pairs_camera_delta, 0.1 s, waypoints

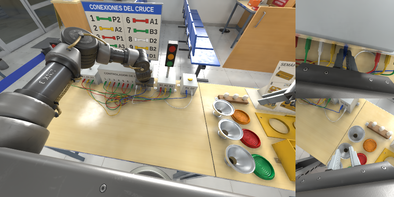R 431 3 404, -25 30 92, 81 -46 37, 26. L -12 -80 772, 6 27 96, 99 13 -10, 10. Base. Camera 614, 0 -62 -78

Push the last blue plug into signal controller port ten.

R: position x=+0 y=+0 z=+0 | L: position x=+0 y=+1 z=-1 rotation rx=-0.4 ry=-0.4 rz=-0.8 grip=+15 | base forward=+0 left=+0 turn_left=+0.0
